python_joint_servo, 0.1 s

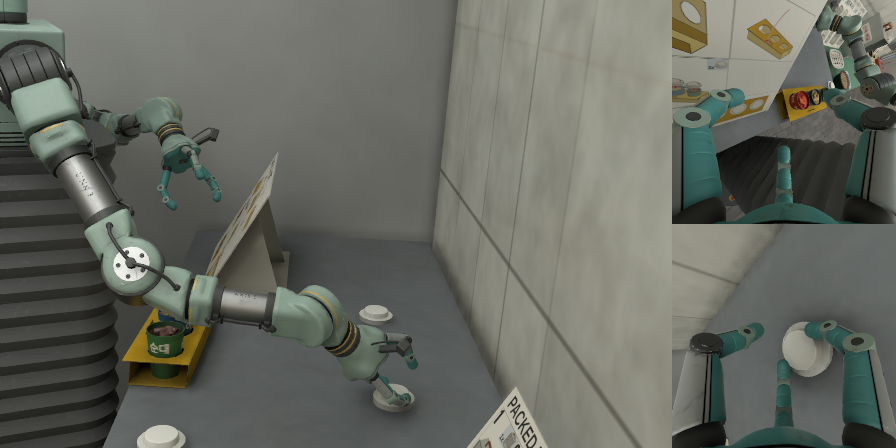R joints 18 40 6 57 -123 53 -63, 580 -565 39, 76 10 -64, -63 -8 -77, 54, tips 0 -34 146, 31 17 146, -31 17 146. L joints 38 44 -51 130 -124 66 -40, 385 22 229, 13 -81 -57, -4 -58 81, 98, tips 0 57 147, 49 -28 147, -49 -28 147. Torso joints 468. Base. Camera -74 -1619 683, 42 86 -29, 91 -42 6
right.servo_j([0.321, 0.701, 0.109, 0.986, -2.152, 0.928, -1.095])
right.gripper.move(0.054)
right.move_thumb(0.000, -0.034, 0.146)
right.move_index(0.031, 0.017, 0.146)
right.move_middle(-0.031, 0.017, 0.146)
left.servo_j([0.668, 0.763, -0.891, 2.266, -2.172, 1.147, -0.701])
left.gripper.move(0.098)
left.move_thumb(0.000, 0.057, 0.147)
left.move_index(0.049, -0.028, 0.147)
left.move_middle(-0.049, -0.028, 0.147)
torso.move(0.468)
base.move(0.000, 0.000, 0.000)

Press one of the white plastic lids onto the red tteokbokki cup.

right.servo_j([0.327, 0.697, 0.109, 0.968, -2.143, 0.923, -1.114])
right.gripper.move(0.036)
right.move_thumb(0.000, -0.033, 0.146)
right.move_index(0.027, 0.015, 0.146)
right.move_middle(-0.027, 0.016, 0.145)
left.move_index(0.050, -0.029, 0.147)
